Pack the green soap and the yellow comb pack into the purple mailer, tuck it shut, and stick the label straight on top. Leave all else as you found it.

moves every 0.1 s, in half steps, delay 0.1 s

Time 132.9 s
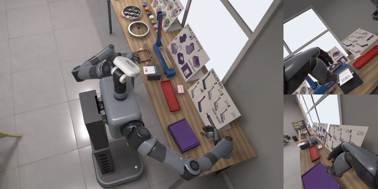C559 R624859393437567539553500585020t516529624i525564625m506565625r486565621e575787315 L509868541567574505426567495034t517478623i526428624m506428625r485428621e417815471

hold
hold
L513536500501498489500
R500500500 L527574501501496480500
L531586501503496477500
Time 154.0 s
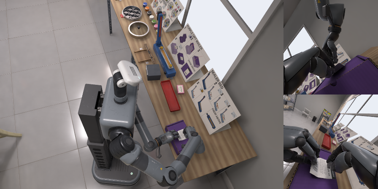C559 R599886399492597524497476597000t516542623i524552625m506553625r487551621e550806309 L586889395572557539449582474000t517459624i524446625m506446625r487450621e498847445

R500498500
hold
hold
hold
R499506502 L496500498t501493498i500505498r500502499
R498514504 L494500494500502500500
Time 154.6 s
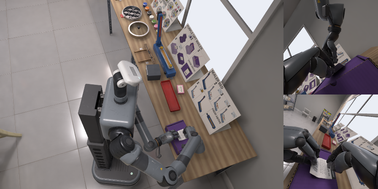C559 R599886399492597524497476597000t516542623i524552625m506553625r487551621e550806309 L585889395572557539449582474000t517459624i524446625m506446625r487451621e498847445

R495516504 L492500494500504500500
R496514503 L491500495r500499500
R497514501 L493500496500502500500
R497516501 L495500497
R499516502
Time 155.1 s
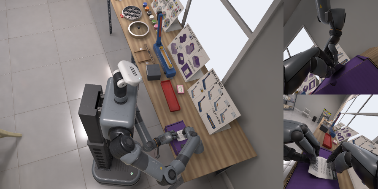C559 R599890400491597524497476597000t516542623i524552625m506553625r487551621e549808311 L584889394573557537448582475000t517459624i524446625m506446625r487451620e497847445

R500514500
R500512500
R500512500
R500510500
Rt501506498i500495498m500498499
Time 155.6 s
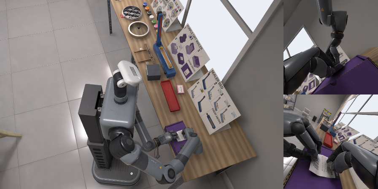C559 R599893400491597524497476597000t517543623i524553625m506553625r487551621e549810313 L584889394573557537448582476000t517460624i524447624m506446625r487450621e497847445

Rt501509497i499492497
hold
R498504499m500498499
R497492496
R496480491
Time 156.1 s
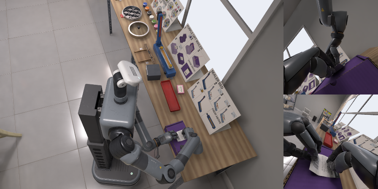C559 R599893400492597524497476597000t516544622i524553625m506553624r487551621e549810313 L584889394573557537448582476000t517460624i524447624m506446625r487450621e497847445

R495480470500502500500
R494492447
R493500437500502500500e482488457
R492502439
R493502444500502500500
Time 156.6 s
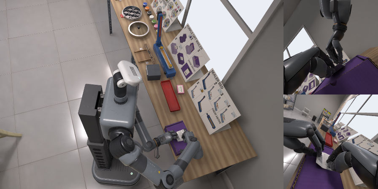C559 R597890388492597524499476597000t516543622i524552625m506552624r487551621e545807302 L583889394573557537448582475000t517459624i524447624m506446625r487450621e497847445

R495508454
R496514473t501502500i500497499m500499500
R498520492 L500498500
R499516502t501502500 L504492502e507500508
R502508501t501502499m500500499 L505484503
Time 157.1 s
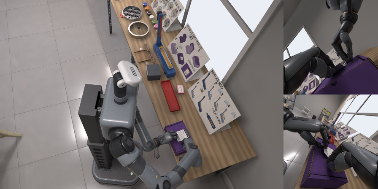C559 R596894380492597524500476597000t516542623i524553625m506552625r487551621e542809299 L584889394573557537448582475000t517459624i524447624m506446625r487450621e498847446

Rt501503498m500499499 L510478503
Rt501507497i499494498m500498499 L512476504
Rt501508497 L512476504
Rm500498499 L512478504
L505486503
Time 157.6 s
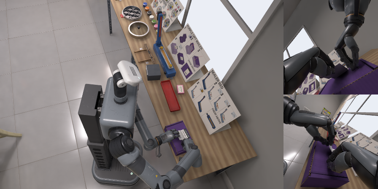C559 R596894380492597524499476597000t517543622i524553625m506552624r487551621e542809299 L586883395573557537448582475000t517459624i524447624m506446625r487450621e498847448

Rt501505498i500495498m500499499 L502496501
Rt501507497i499493497m500498499
Rt501508497
L502498501
Rt502508498 L508488502
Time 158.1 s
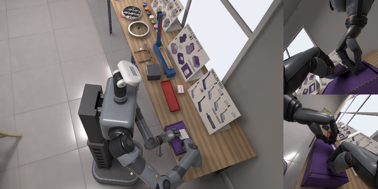C559 R596894380492597524499476597000t516543622i524552625m506552624r487551621e542809299 L587882395573557537448582475000t517459624i524446624m506446625r487450621e498847448

L513478505
R501504503 L515474506
Rt501501500i500497499m500500501 L515474506
Rt500502499i500496499m500499500 L513474505
Rt501506498i500494498m500498499 L509476505
